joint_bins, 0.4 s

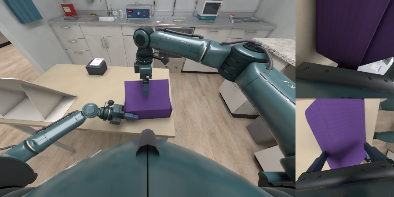R joints 91 8 -86 74 93 -95 152, 487 12 967, -6 0 -100, -99 -8 6, 110. L joints 19 48 -44 111 102 -46 25, 377 62 842, 8 -91 -41, 4 -41 91, 0. Torso joints 372. Base. Head 0 49. Camera 108 0 1297, 66 0 -75, 0 -100 0

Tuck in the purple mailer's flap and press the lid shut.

114 116 126 95 137 120 109 185 128 128 128 128 128 128 128 0 128 128 128 128 128 128
